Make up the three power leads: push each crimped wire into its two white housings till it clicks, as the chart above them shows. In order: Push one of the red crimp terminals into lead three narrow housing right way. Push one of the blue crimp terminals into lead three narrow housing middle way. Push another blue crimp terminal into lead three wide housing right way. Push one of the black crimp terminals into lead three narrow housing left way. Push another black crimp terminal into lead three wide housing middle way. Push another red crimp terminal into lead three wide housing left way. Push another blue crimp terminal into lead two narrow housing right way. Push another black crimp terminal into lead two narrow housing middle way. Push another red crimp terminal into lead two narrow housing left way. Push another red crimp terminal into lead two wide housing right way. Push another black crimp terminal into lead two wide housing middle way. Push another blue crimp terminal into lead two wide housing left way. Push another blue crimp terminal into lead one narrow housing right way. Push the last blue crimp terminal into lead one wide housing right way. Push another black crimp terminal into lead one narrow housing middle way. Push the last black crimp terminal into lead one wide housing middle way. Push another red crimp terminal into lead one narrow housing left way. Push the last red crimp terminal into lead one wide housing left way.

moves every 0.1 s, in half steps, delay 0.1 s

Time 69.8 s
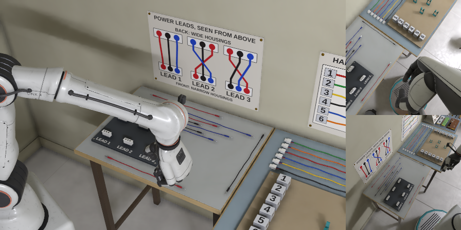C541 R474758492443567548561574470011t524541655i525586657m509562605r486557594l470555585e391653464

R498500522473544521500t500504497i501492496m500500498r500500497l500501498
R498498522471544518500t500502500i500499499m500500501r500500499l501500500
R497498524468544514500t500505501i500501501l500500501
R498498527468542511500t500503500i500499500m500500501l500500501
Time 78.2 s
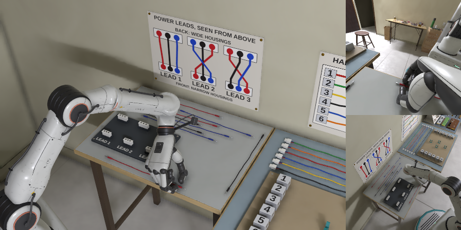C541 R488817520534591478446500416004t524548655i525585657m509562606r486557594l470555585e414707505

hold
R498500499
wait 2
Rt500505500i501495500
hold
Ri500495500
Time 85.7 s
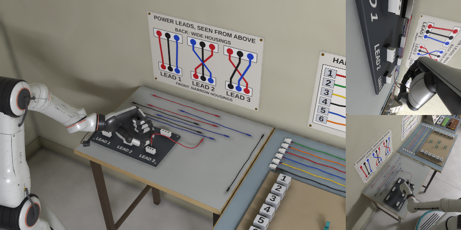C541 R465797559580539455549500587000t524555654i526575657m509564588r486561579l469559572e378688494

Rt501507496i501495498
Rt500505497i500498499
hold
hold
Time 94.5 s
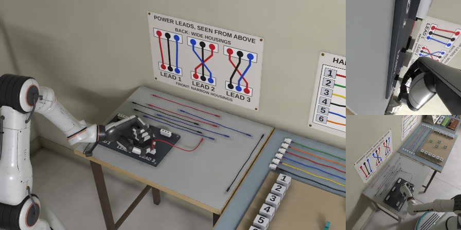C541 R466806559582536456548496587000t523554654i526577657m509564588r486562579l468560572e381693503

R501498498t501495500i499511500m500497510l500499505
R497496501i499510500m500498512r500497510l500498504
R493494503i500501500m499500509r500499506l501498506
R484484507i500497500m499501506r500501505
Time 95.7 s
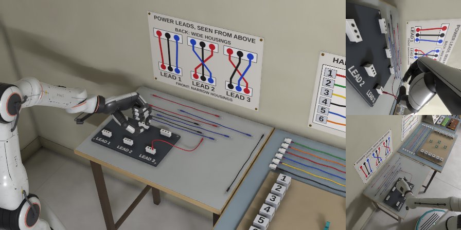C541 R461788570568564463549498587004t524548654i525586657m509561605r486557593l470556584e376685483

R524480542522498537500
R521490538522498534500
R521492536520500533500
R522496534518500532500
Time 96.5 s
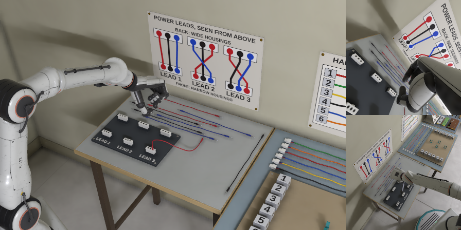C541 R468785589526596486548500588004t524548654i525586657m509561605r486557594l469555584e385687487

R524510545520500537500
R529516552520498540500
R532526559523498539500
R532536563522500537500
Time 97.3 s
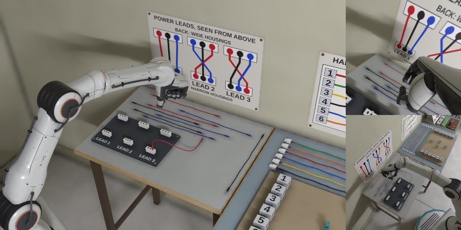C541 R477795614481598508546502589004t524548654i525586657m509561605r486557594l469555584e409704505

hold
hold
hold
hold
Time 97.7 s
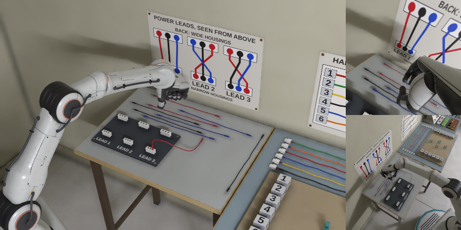C541 R477796615482598509547501588004t524548654i525586657m509561605r486557594l469555584e409704506

hold
hold
R486528508507502511500
R474560517514502523500
R471578518514502523500
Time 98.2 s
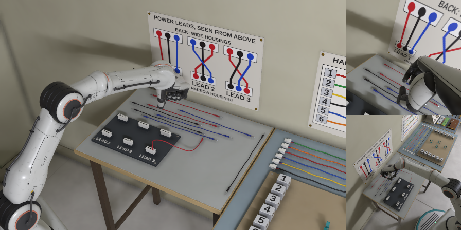C541 R476798616479597511547500588004t524548654i525586657m509561605r486557594l469555584e410705506

R475570515512502519500
R483558509507500511500
R492546502
R496526500
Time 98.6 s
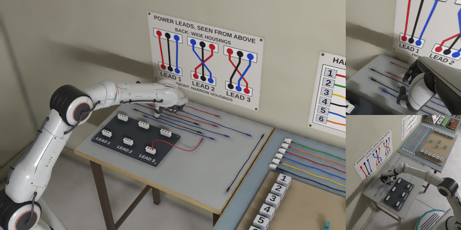C541 R470814620466592518548500588004t524548654i525586657m509561605r486557594l469555584e415711510

R497512498
R499504497
hold
hold
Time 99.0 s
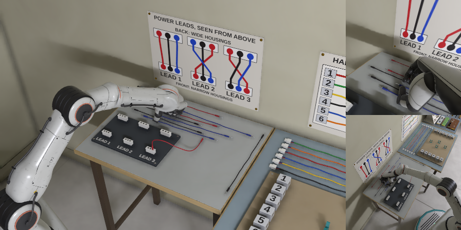C541 R470817620466592519548500588004t524548654i525586657m509561605r486557594l469555584e416713511

Rt500499501
hold
Ri500499500
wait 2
Rt500504500i500495500
hold
Rt500504500i501494500
Rt500503500i501494500
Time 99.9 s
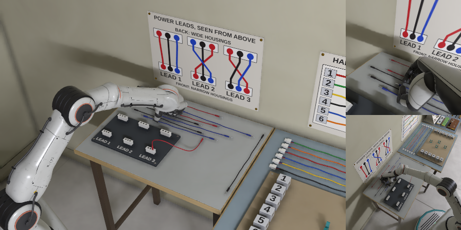C541 R470817620466592519548500588000t525551655i525583657m509561605r486557594l469555584e416713511

Rt500503500i501494500
R498500499t499503500i500494500
Rt499504500i500494499
Rt500504500i501494499
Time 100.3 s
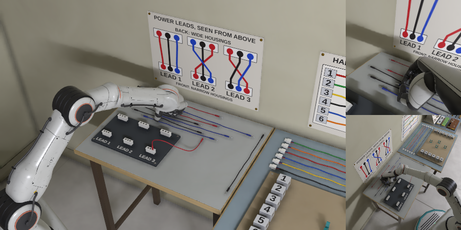C541 R470817620466592519548500588000t524554655i526577658m509561605r486557594l469555584e416713511

Rt500504500i501494499
Rt500502498i500497498
Rt501506497i501493496m500500496r500500497l501501497
Rt501510495i502491494r500500496l501501496
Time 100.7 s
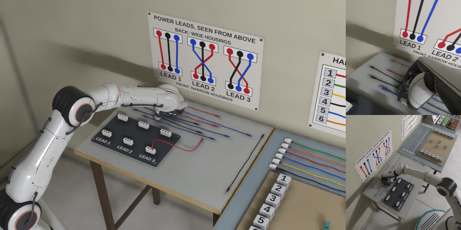C541 R470817620466592519548500588000t524554655i526575657m509561605r486557594l469555584e416713511

Rm500500495r500500496
R499490497t501511495i502489494m500500495r500500496l501501496
R499478497r500500496
R495460492m500500496r500501496l501501497
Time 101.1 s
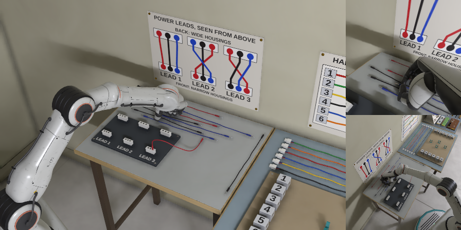C541 R470816620465592519548500588000t524555655i527574658m509562598r486557588l470557579e415712511

R491444488m500500496r500501496l500501497
R482428475
R471416462499500497500m500500496r499501496l500501497
R463416452492500486500m500500496l500501497
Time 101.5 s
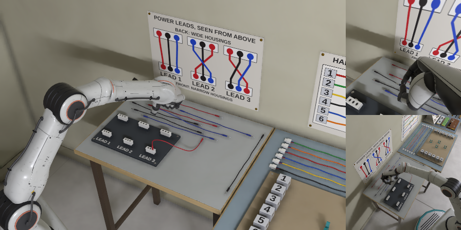C541 R467803616466592519548499588000t524555655i527574658m509562594r486558584l470558575e411706506

R459430448481500470500
R462444451475500460500m500502498r500502498
R473460456474498459500
R480472460474498461500
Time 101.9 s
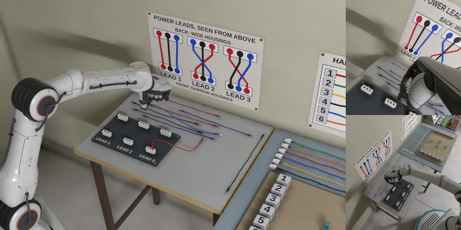C541 R461790605489599508549499587000t524555655i527574658m509563590r486559580l469559573e396692495

R486480461477500465500
R490486462478500466500
R492492463478498466500
R494496464478498463500
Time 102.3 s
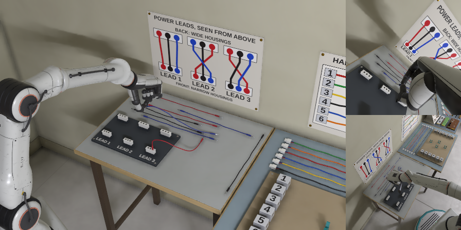C541 R459786596515599493549499587000t524555655i527574658m509564590r486560580l469559573e385687488

R498500464478500463500
R500502465479500464500
R499506462479500464500
R499510462478500463500
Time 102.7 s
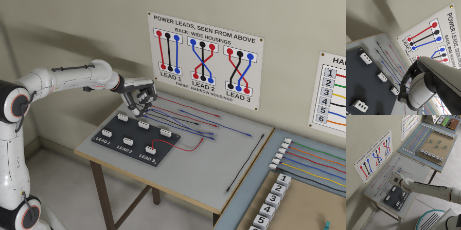C541 R460786587540589479548499587000t524555655i527574658m509564590r486560580l469559573e380686485

R500514461476502462500
R502518454475502457500
R503524448474500454500
R504534442472500453500
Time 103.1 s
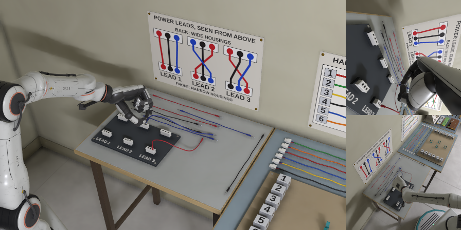C541 R462789577563569465549500587000t524555655i527574658m509564590r486560580l469559573e377685486

R503544437472500453500
R501542444479500464500
R501536456489500479500
R503524472495502490500
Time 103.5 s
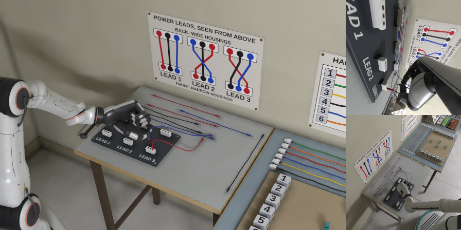C541 R463795565579543456548499587000t524555655i527574658m509564590r486560580l469559573e378688494

R503510488
hold
R499500497497500501500
hold
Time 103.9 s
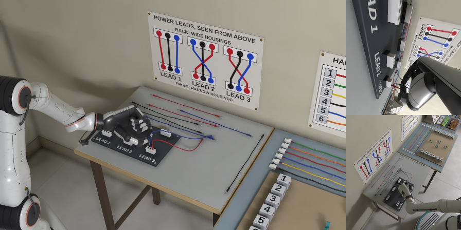C541 R464798562580540455549499587000t524555655i527574658m509564590r486560580l469559573e378689496

hold
hold
hold
hold
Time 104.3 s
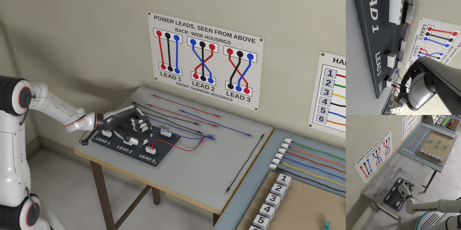C541 R464798562580539455549500587000t524555655i527574658m509564590r486560580l469559573e378689497

R500498496
hold
hold
hold
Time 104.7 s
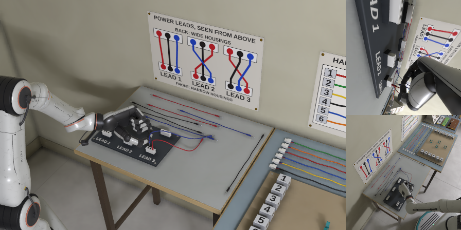C541 R464798562580539455549500587000t524555655i527574658m509564590r486560580l469559573e378689496

R502500497501500498500
R501504494499500495500
R502506492497500493500
R501506494
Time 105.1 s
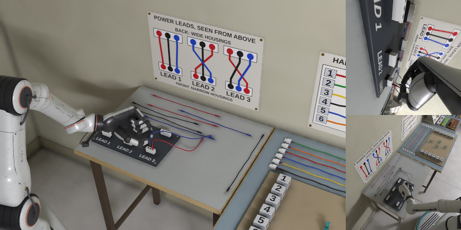C541 R464798561581537455549500587000t524555655i527574658m509564590r486560580l469559573e378689497

R501506494
R502506497
R502504497
R499504497
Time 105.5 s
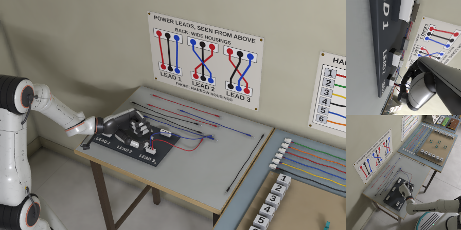C541 R464800561581536455549500587000t524555655i527574658m509564590r486560580l469559573e379690499

R499504497
hold
R501502498
R501504498
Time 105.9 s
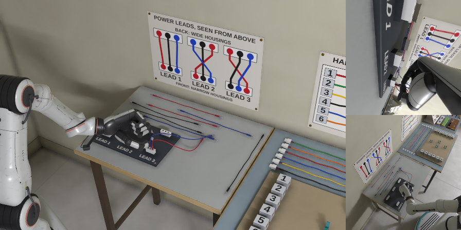C541 R464801561581536455549500587000t524555655i527574658m509564590r486560580l469559573e379690500

R499498497
R499498497
R501498498
hold
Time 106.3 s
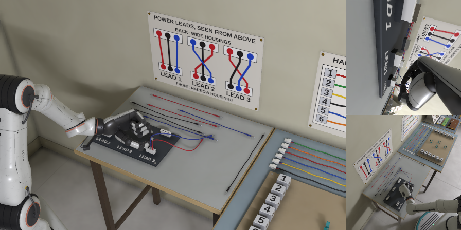C541 R464801561581536455549500587000t524555655i527574658m509564590r486560580l469559573e379691500

hold
hold
hold
R502500497
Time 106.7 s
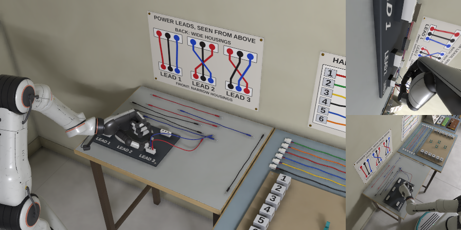C541 R464801561581536455549500587000t524555655i527574658m509564590r486560580l469559573e379691500

hold
R504500498
R504500498
R504500498
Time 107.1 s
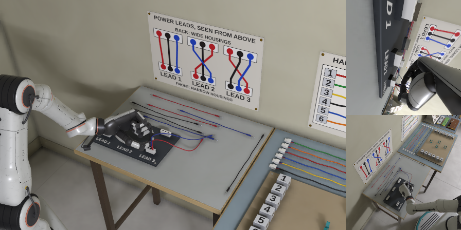C541 R465801561581536455549500587000t524555655i527574658m509564590r486560580l469559573e380691500

R504500498
R504498498
hold
R499500497t502511495i502490494m500500499r499501499
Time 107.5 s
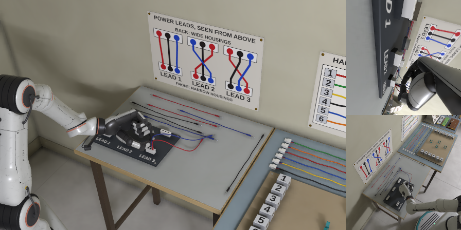C541 R465801561581536455549500587000t524555655i527574658m509564590r486560580l469559573e380691500

R497500498t502508496i501493495
R492500498t502506497i501494496
R492500498t502507497i501493496
R494500499i502492496
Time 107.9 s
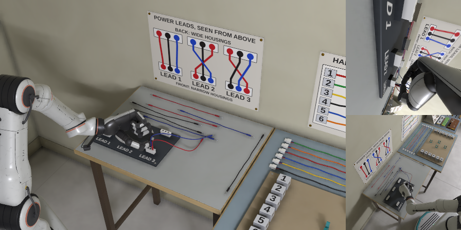C541 R464801561581536455549499587000t524555655i526574657m509564589r485561580l469559573e379691500

Rt502509496i502491495
Rt502510495i502490494
Rt502511495i502489494
R499498497
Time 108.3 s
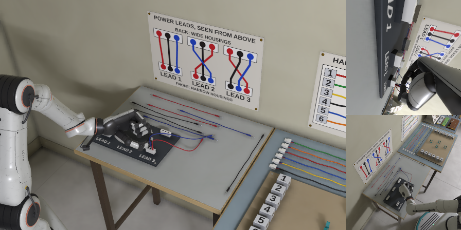C541 R464801561581536455549500587000t524555655i527574658m509564589r485561580l469559573e379691500

hold
Rt502511494i501489493
hold
hold
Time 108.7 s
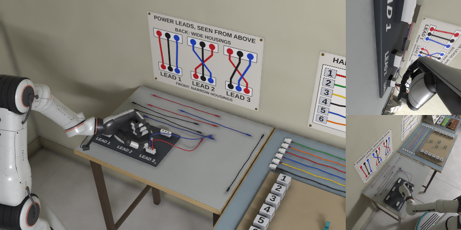C541 R464801561581536455549500587000t524555655i527574658m509564589r485561580l469559573e379691500

hold
R499498497
R498500496
R497500498
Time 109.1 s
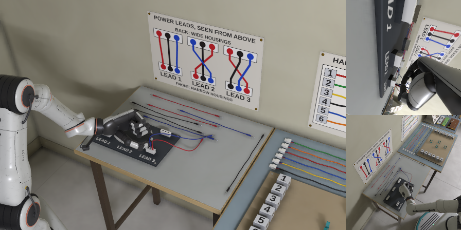C541 R464801561581536455549500587000t524555655i527574658m509564589r485561580l469559573e379691500

R497500498
hold
R498498496
hold
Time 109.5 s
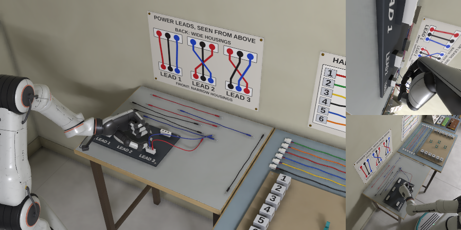C541 R463801561581536455549500587000t524555655i527574658m509564589r485561580l469559573e379691500

R499500497
R503500499
R504500498
R505500496
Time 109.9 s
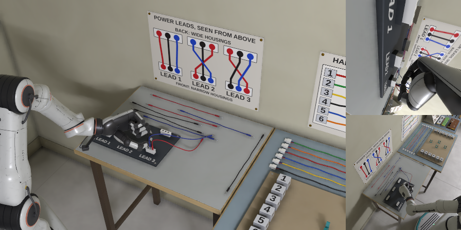C541 R463801561581536455549500587000t524555655i527574658m509564589r485561580l469559573e379691500

R504498498
hold
hold
hold
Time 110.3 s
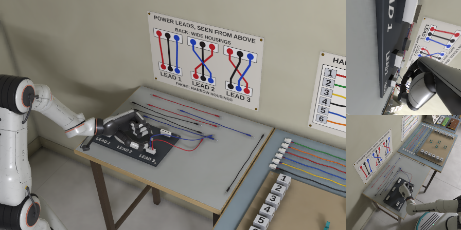C541 R464801561581536454549500587000t524555655i527574658m509564589r485561580l469559573e379691500

R501500498
hold
hold
R499498497
Rt504518490i503484489m500500502r500500501
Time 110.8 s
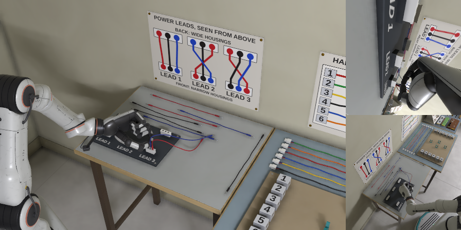C541 R464802561581536455549500587000t524555655i527574658m509564589r485561580l469559573e379691500

R499500497t505524486i505478485
Ri505477484m500500501r500501500
R499502497t505524485m500500499r500501499
hold
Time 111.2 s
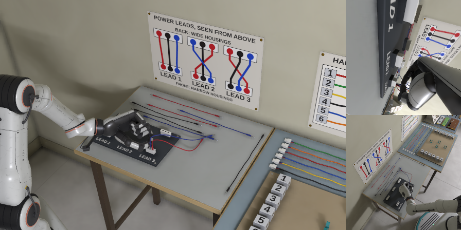C541 R464802561581536455549500587000t524555655i526574658m509564590r486561580l469559573e379691500

R500500500
R500500500
hold
R500500500
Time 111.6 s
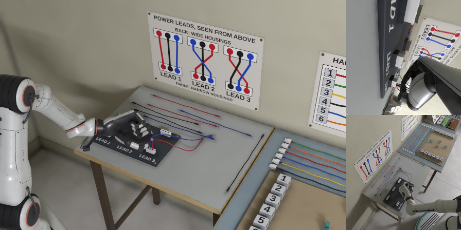C541 R464802561581536454549500587000t524555655i526574658m509564589r486561580l469559573e379691501

hold
hold
R500502500501500498500
hold
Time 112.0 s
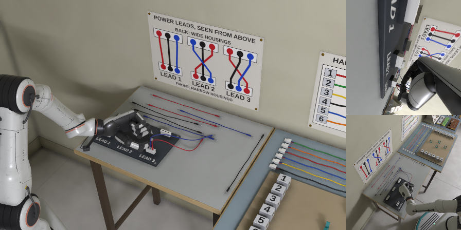C541 R464802561581536454549500587000t524555655i526574658m509564589r486561580l469559573e379691501

R500504500503500499500
R498504499504500498500
R499506497
R499506497503498499500
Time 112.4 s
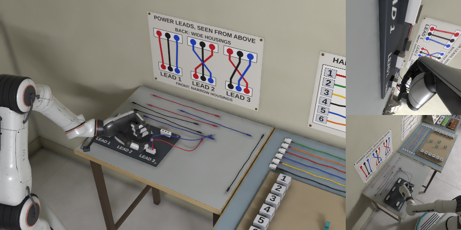C541 R464802561582536455549498587000t524555655i526574658m509564589r486561580l469559573e380691502

R499504497503500499500
R500504500501500498500
R502506501501500498500
R502506501
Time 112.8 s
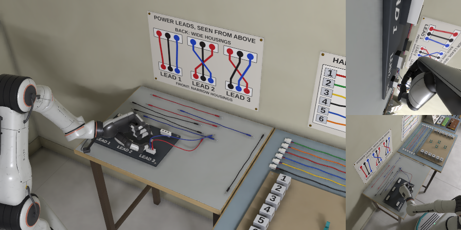C541 R464803561582536456549496587000t524555655i526574658m509564589r486561580l469559573e380692502

R500506500
R499506497
R499508495
hold
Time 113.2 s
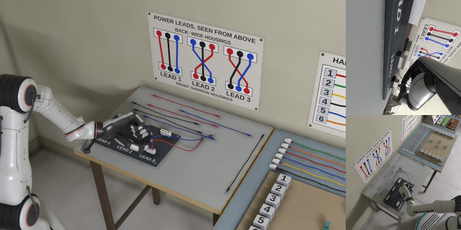C541 R464804561582536456549495587000t523555655i526574658m509564589r486561580l469559573e380692503

R499510497
R501510498
R501510498
R500508500
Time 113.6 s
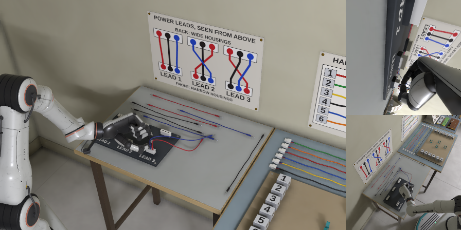C541 R464804561582536456549495587000t523555655i526574658m509564589r486561580l469559573e380692503

R501506498
R499506497
hold
R499508495
